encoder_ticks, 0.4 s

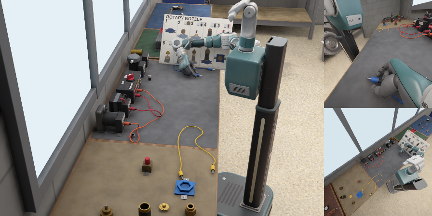R joints 71 52 -80 76 128 -109 -57, 411 -242 14, -68 -14 -72, -20 98 0, 16, tips 15 25 124, 15 69 125, 6 43 74, -10 40 66, -21 40 59. Torso joints 615. Base. Camera -441 1847 1128, 39 -76 -52, -89 -46 0
2852,2640,1142,2913,3501,806,1397,16,15,25,124,15,69,125,6,43,74,-10,40,66,-21,40,59,615,0,0,2048

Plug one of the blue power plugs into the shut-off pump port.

2850,2639,1142,2912,3500,807,1395,3,16,36,122,16,58,123,6,43,71,-10,40,63,-21,40,56,615,0,0,2048
